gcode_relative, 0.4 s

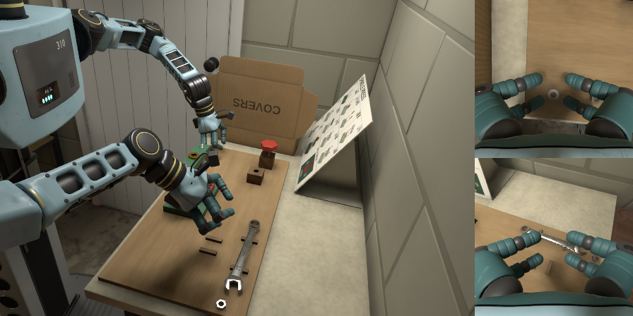R 531 -153 991, 75 14 -64, 18 -98 0, 30, tips 19 -23 109, 19 23 109, -19 23 109, -19 -23 109. L 451 285 879, 34 -3 -94, -9 -100 0, 26, tips 19 21 109, 19 -21 109, -19 -21 108, -19 21 108. Base. Camera 563 -669 1443, -4 85 -52, 99 9 7

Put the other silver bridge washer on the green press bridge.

T1 G91 G1 X0.0 Y0.0 Z0.0 A0.0 B0.0 C0.0 S29.3
T2 G91 G1 X0.3 Y0.6 Z-11.8 A0.0 B0.0 C0.0 S25.9
T2 M100 (thumb) 0.0 0.1 1.0
T2 M100 (index) 0.0 -0.4 1.2
T2 M100 (middle) 0.0 -0.4 1.2
T2 M100 (ring) 0.0 0.4 1.2
